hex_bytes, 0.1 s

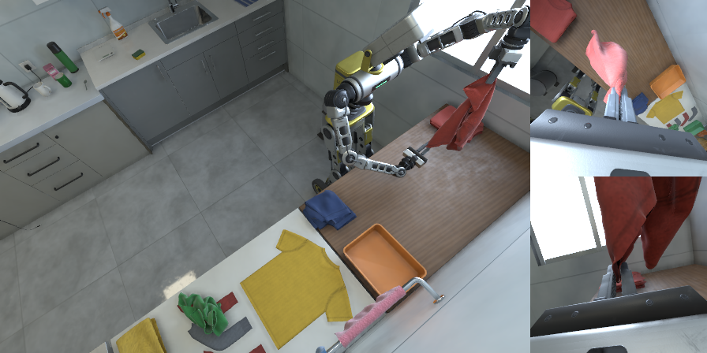R 705 1187 823, 79 -31 53, 56 1 -83, 10. L 738 748 790, -6 98 -17, -36 -18 -92, 3. Base. Camera 1345, -12 86 50, 99 14 0

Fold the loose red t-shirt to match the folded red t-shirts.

7FE7FF805800800800F43800800800800800800F9A800800800
